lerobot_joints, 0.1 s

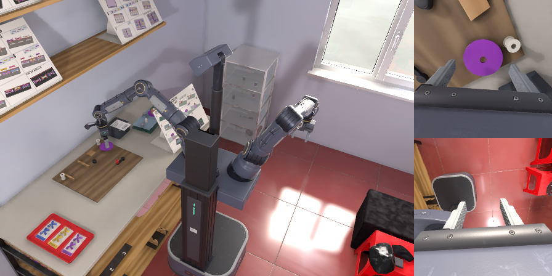R joints -16 -11 -29 112 -26 75 -6, 296 -364 306, 0 0 -100, -1 -100 0, 62. L joints 82 46 -38 66 38 60 21, -46 738 63, 1 0 -100, 61 79 0, 100. Torso joints 536. Base. Camera -1192 -511 1441, 69 33 -64, 46 -89 4
{"right_j1.pos": -16.2, "right_j2.pos": -11.4, "right_j3.pos": -29.1, "right_j4.pos": 112.2, "right_j5.pos": -26.0, "right_j6.pos": 74.6, "right_j7.pos": -6.1, "right_grip.pos": 56, "left_j1.pos": 82.4, "left_j2.pos": 45.7, "left_j3.pos": -37.8, "left_j4.pos": 65.6, "left_j5.pos": 37.7, "left_j6.pos": 59.6, "left_j7.pos": 21.0, "left_grip.pos": 91, "t1.pos": 535.6, "forward.pos": 0.0, "left.pos": 0.0, "turn_left.pos": 0.0}

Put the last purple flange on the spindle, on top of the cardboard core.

{"right_j1.pos": -16.2, "right_j2.pos": -11.5, "right_j3.pos": -29.1, "right_j4.pos": 112.3, "right_j5.pos": -26.0, "right_j6.pos": 74.6, "right_j7.pos": -6.0, "right_grip.pos": 56, "left_j1.pos": 82.4, "left_j2.pos": 46.2, "left_j3.pos": -37.6, "left_j4.pos": 65.8, "left_j5.pos": 37.9, "left_j6.pos": 58.8, "left_j7.pos": 20.8, "left_grip.pos": 91, "t1.pos": 535.6, "forward.pos": 0.0, "left.pos": 0.0, "turn_left.pos": 0.0}
